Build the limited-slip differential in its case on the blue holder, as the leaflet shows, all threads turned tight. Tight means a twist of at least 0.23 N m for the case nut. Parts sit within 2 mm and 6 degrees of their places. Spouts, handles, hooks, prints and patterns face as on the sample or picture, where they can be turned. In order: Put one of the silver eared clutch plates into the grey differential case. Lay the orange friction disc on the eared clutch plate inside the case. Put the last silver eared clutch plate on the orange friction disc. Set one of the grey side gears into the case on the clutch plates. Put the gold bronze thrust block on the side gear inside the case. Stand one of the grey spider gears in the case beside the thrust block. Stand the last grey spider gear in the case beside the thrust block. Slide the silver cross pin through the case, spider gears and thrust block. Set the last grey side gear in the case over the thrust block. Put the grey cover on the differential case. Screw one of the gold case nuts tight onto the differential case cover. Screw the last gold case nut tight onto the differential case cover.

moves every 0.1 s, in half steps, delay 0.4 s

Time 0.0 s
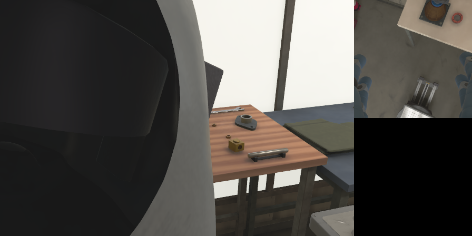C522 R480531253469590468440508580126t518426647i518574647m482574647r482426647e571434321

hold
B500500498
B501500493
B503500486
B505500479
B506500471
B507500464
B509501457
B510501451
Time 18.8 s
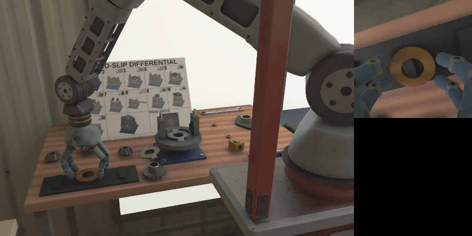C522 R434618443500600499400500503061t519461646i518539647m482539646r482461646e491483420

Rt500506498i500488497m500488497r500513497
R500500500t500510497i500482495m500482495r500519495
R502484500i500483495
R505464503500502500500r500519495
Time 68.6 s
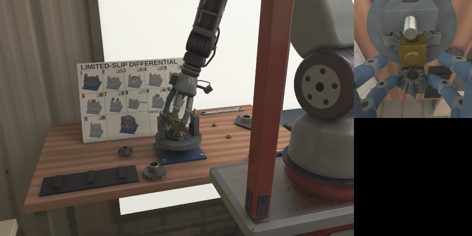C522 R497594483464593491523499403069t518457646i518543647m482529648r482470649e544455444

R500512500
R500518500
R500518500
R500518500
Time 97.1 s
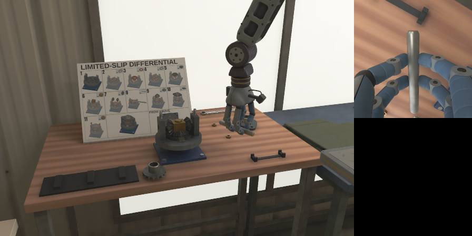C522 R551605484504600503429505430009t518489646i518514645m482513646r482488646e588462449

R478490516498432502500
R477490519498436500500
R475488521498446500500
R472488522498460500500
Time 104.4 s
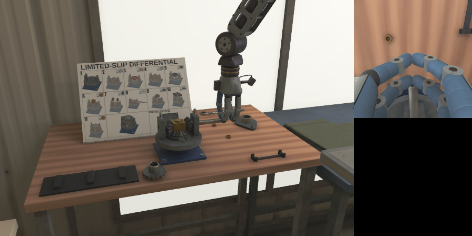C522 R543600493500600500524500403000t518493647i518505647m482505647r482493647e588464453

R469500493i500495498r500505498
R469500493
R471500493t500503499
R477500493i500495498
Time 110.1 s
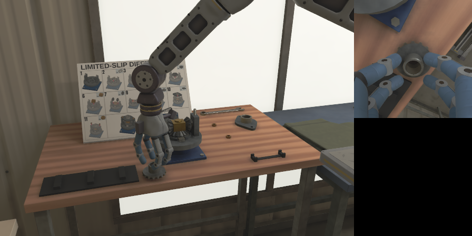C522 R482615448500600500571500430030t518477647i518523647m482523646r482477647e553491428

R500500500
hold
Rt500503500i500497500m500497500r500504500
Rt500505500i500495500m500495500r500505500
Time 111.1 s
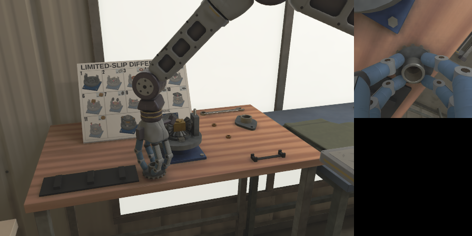C522 R482618448500600500571500430021t518481646i518518647m482519647r482482647e552493428

Rt500503498i500494497m500494497r500507496
Rt500507497i500488495m500488495r500512494
Rt500510495i500485493m500485493r500516493
Rt500509496m500487495r500514494
R500490500t500509496i500486494
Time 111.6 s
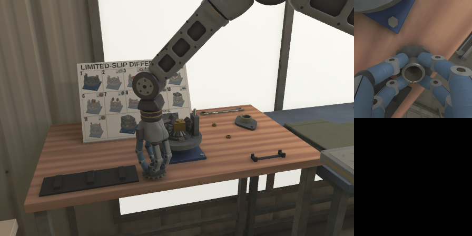C522 R482618448500600500571500430013t518486647i518515647m482515647r482487647e552493428

R500474500
R500452502t499508497
R500432502
R503410507500504500500
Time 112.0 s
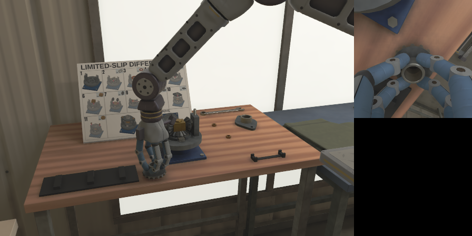C522 R482618448500600500571500430008t519489645i518512646m482512645r482489646e552493428

R509396514500512500500
R518396531498518500500
R524404547498520498500
R533416563500522498500
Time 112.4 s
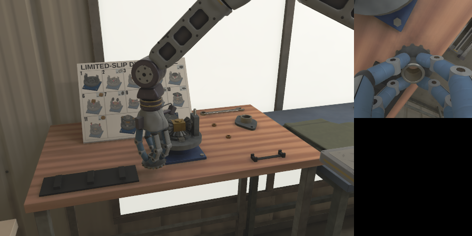C522 R482608448500600500571500430007t519489645i518512646m482511645r482489646e554488428

R538428574500522500500
R544444584500522500500
R549460591500522500500
R549482589500520498500
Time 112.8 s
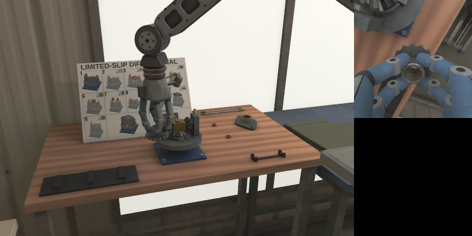C522 R486588455500600499562499422007t519489645i518512646m482511645r482489646e562477429

R545508582500518500500
R533530561500514500500
R519538535
R505530513
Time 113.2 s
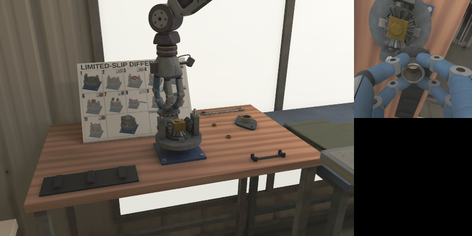C522 R495578472500600499549500413007t519489645i518512646m482511645r482489646e570471436

R502516502
hold
hold
hold
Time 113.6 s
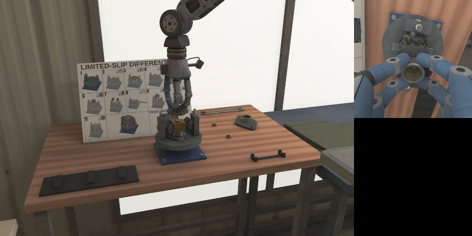C522 R501584483500600499542499409007t519489645i518512646m482511645r482489646e572472443

R500508500502502500500
R500518500
R502522498
R502518500
R500510500
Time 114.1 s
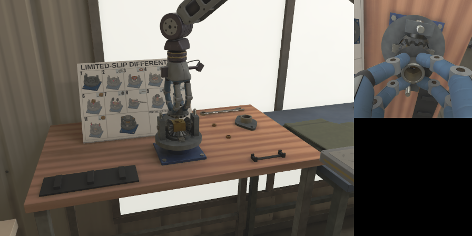C522 R501585483500600500542500409007t519489645i518512646m482511645r482489646e572473443

Ri501486494m501489495r501513495
hold
R500498500500502500500i501486495m501489496r501513495
Ri501486495m501489496r501513495
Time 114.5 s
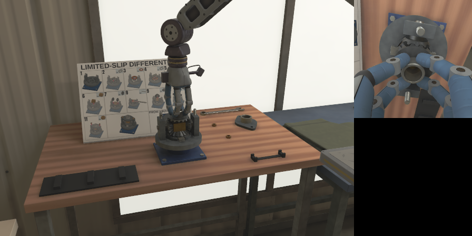C522 R501590483500600500541500409007t519489645i518512646m482511645r482489646e571474444

Ri501487495m501489496r501513495
R500500500t499504498i501493497m501494497r501507497
Rt501500500i500500499m500500499r500500499
Rt500499500r500499500
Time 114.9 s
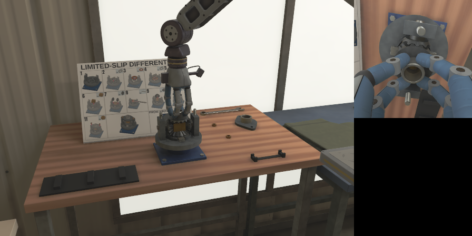C522 R501590483500600500541500409007t519489645i518512646m482511645r482489646e570475444

Ri500501500m500501500
Rt499499500r500499500
Rt499499500i500501500m500501500
Rt499495500i500504500m500505500r500495500
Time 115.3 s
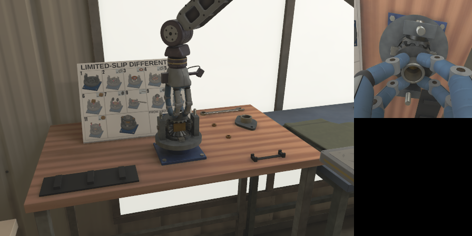C522 R501590483500600500541500409009t520488646i518514646m482513645r482488646e570475444

Rt499491500i500508500m500509500r500490500
Rt499490500i500509500m500510501r500489500
Rt500495501i500505500m500506501r500494500
Ri500501500m500502500r500499500
Rm500499500
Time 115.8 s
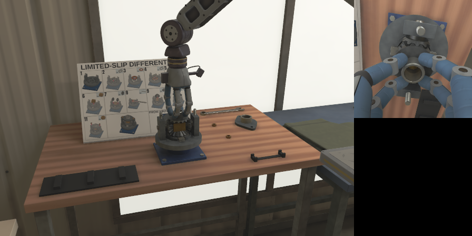C522 R501590483500600500541500409016t519484646i518517646m482516646r482485646e570475444

Rt500501500
hold
hold
R500482500t500496500i500504500m500504500r500496500
R502460500t500493500i500507500m500508500r500492500
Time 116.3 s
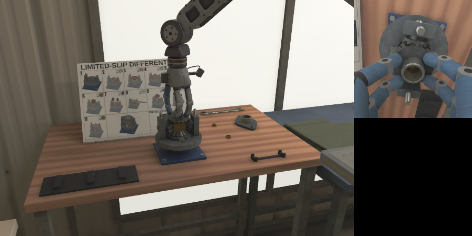C522 R501590483500600500541500409028t518478647i518522646m482522646r482478646e570475444

R510436509t500491500i500509500m500510500r500490500
R526432520500506500500r500493500
R550456542500518500500
R571492559500530500500
R583520570498544500500
R585532569498556500500
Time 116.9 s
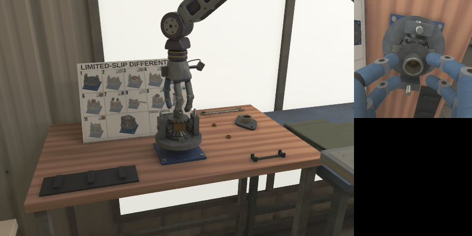C522 R502583484500600500541500409040t518472647i518528646m482528646r482472646e573471443

R583538568500562500500
R581542566500562500500
R579542565500562500500
R579544567500562498500
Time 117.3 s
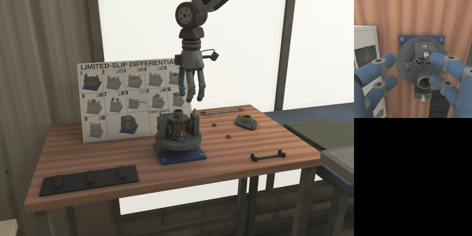C522 R514579494499600500522500403047t518468647i518531646m482532646r482468646e581466447

R581542568500562498500
R581544568500560500500
R581542568500560500500
R579542565500562500500
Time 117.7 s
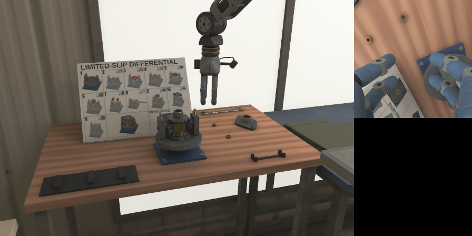C522 R531587508499600500479499402047t518468647i518531646m482532646r482468646e587467456

R579542565500560500500
R579542565500556500500
R578542565500544498500
R571536559500532498500
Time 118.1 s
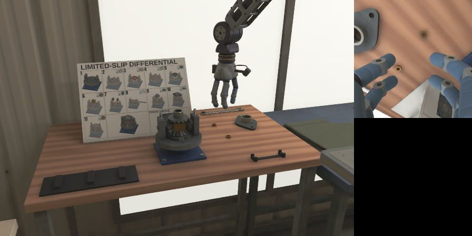C522 R547595521500600500440499420047t518468647i518531646m482532646r482468646e593471466

R555530545500518500500
R538522531502508500500
R519510515
R507502506
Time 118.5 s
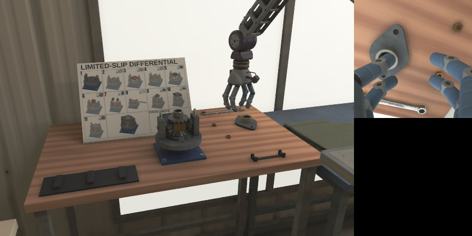C522 R563604535500600499414499448047t518468647i518531646m482532646r482468646e600476476

R500500500500500500500
R500500500
hold
R500508500
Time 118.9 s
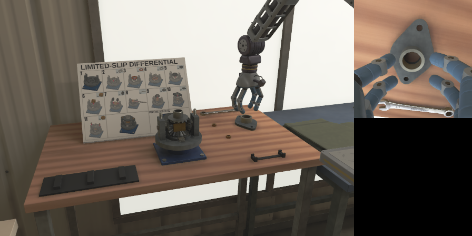C522 R572609542500600500410500456047t518468647i518531646m482532646r482468646e604480481

R498520500
R498532498
R500536498500502500500
R500536498
R500532500
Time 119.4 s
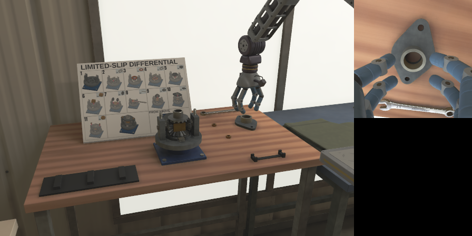C522 R572609542500600500410500456047t518468647i518531646m482532646r482468646e604480481

R500522500
hold
hold
R500500500
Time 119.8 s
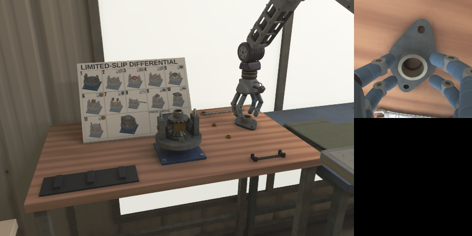C522 R572616541500600500410500457047t518468647i518531646m482532646r482468646e602484483

hold
Rt500502500i500499500m500499500r500501500
Rt500505500i500496500m500496500r500505500
Rt500505500
Rt500505500i500496500m500496500
Rt500505500i500496500m500496500r500504500
Rt500505500i500496500m500496500r500504500
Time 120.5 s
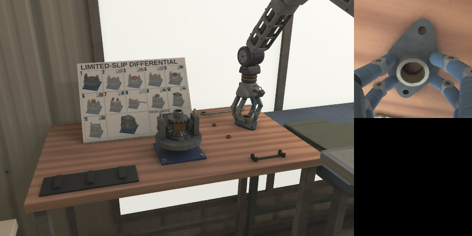C522 R572619541500600500410500457047t518469647i518531646m482532646r482468646e602486484

Rt500505500i500496500m500496500r500504500
Rt500501500i500496500m500496500r500504500
Ri500496500m500496500r500504500
Rt500499499i500501500m500496500r500499500
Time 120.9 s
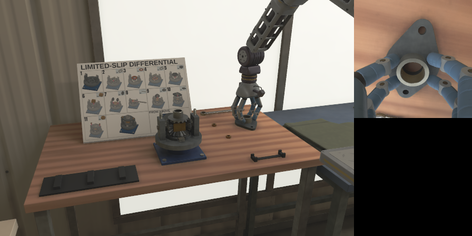C522 R572619541500600500410500457036t518475647i518527646m482528646r482473646e602486484

Rt500506499i500495499m500495499r500506499
Rt500515495i500484494m500485494r500517494
Rt500520493i500474490m500476491r500527490
Rm500476490
R500496500t500518493r500524490
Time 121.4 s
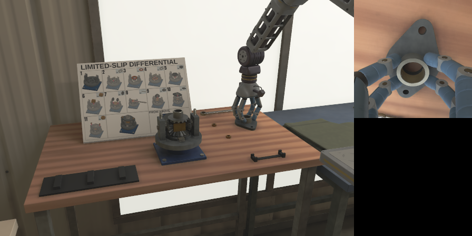C522 R572618541500600500410500457031t518476647i518523647m482523647r482476647e602486484

R498482500i500475490m500476490r500524490
R493464494500498500500t499519492i500474489m500474489r500526489
R474444480500494500500t499520492i500472488m500473489r500527488
R455432463500486500500
R436430448500472500500
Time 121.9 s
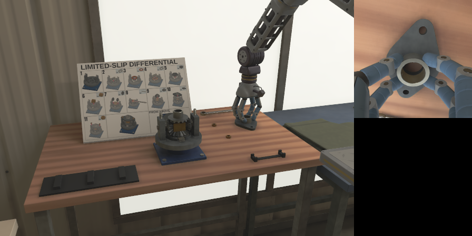C522 R572619541500600500410500457025t519480646i518521646m482521646r482479646e602486484

R427434440500458500500
R422440437500446500500
R422442437500440500500
R421444435498438500500
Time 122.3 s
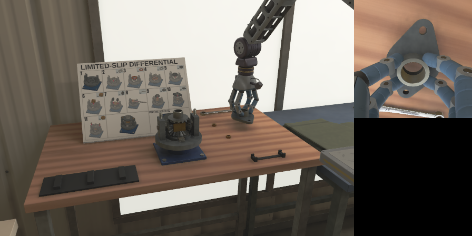C522 R565608536500600500413500451025t519480646i518521646m482521646r482479646e601480479

R421446435498438500500
R421446435500438500500
R422446435500438502500
R421446435500438502500
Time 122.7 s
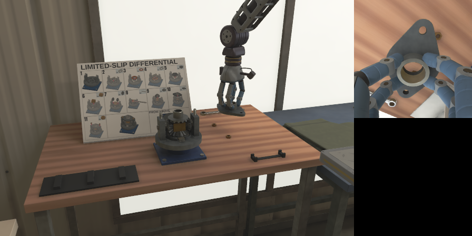C522 R550597524500600500437500422025t519480646i518521646m482521646r482479646e595472468

R421446435500438500500
R421448435500438500500
R420446437500440500500
R421452435500442500500
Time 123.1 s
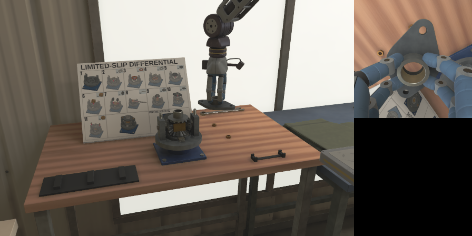C522 R534586511500600500476500403025t519480646i518521646m482521646r482479646e589467458

R419458432500444500500
R421478435498456500500
R427500440498468500500
R452520460500482502500
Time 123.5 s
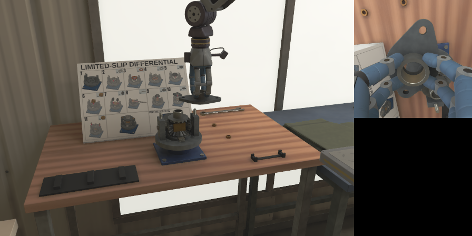C522 R518576497500600500519500402025t519480646i518521646m482521646r482479646e584465449

R476528478
R493520494
R498508500
R502498502500500500500
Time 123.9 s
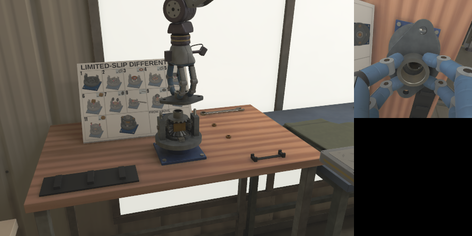C522 R503574485501600499547499411025t519480646i518521646m482521646r482479646e577468443

R502496500
hold
hold
R500504500
